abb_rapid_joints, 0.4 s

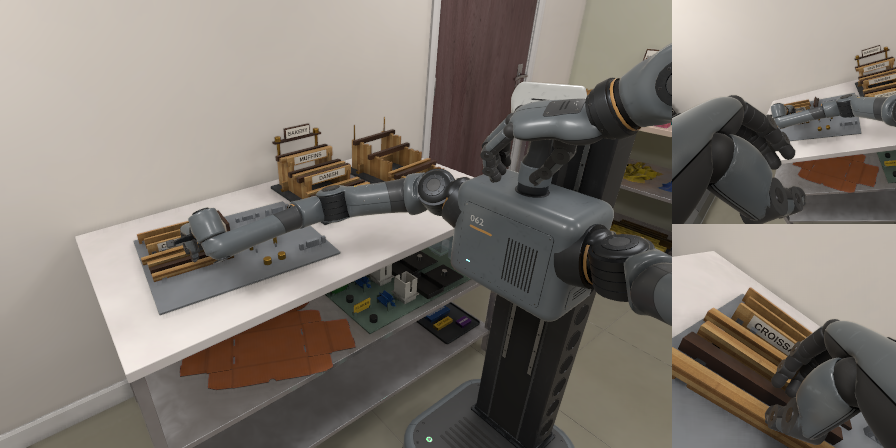R joints 45 64 -39 62 23 -92 98, 605 -663 59, 2 -27 -96, -10 -96 26, 18, tips 16 30 123, 25 64 125, 6 64 124, -14 64 121. L joints 81 76 -5 104 142 -94 19, 344 138 497, -20 -34 -92, -38 89 -25, 29, tips 17 -24 123, 26 -70 125, 6 -70 124, -15 -70 121. Torso joints 508. Base. Camera 878 453 728, -50 -72 -48, -81 59 -3
T_ROB_R: MoveAbsJ [45.4,64.3,-39.4,61.6,23.2,-92.2,98.1], vmax, fine, tool0;
T_ROB_R: g_MoveTo 18.1;
T_ROB_R: Set_thumb [16.4,29.6,123.5];
T_ROB_R: Set_index [25.1,64.1,124.8];
T_ROB_R: Set_middle [5.6,64.4,124.3];
T_ROB_R: Set_ring [-14.1,64.0,121.1];
T_ROB_L: MoveAbsJ [81.2,76.0,-5.2,103.8,141.8,-93.6,19.0], vmax, fine, tool0;
T_ROB_L: g_MoveTo 29.3;
T_ROB_L: Set_thumb [16.8,-23.8,123.3];
T_ROB_L: Set_index [25.6,-69.7,124.8];
T_ROB_L: Set_middle [5.6,-69.7,124.3];
T_ROB_L: Set_ring [-14.7,-70.3,120.9];
Set_torso [508.2];
Set_base [0.0,0.0,0.0];

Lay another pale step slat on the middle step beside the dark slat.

T_ROB_R: MoveAbsJ [44.2,62.8,-39.9,60.5,22.4,-90.7,99.6], vmax, fine, tool0;
T_ROB_R: g_MoveTo 17.8;
T_ROB_R: Set_thumb [16.4,29.4,123.5];
T_ROB_R: Set_index [24.9,63.9,124.8];
T_ROB_R: Set_ring [-13.9,63.7,121.0];
T_ROB_L: g_MoveTo 29.1;
T_ROB_L: Set_thumb [16.8,-23.6,123.3];
T_ROB_L: Set_index [25.2,-69.0,124.8];
T_ROB_L: Set_ring [-14.3,-70.7,120.9];
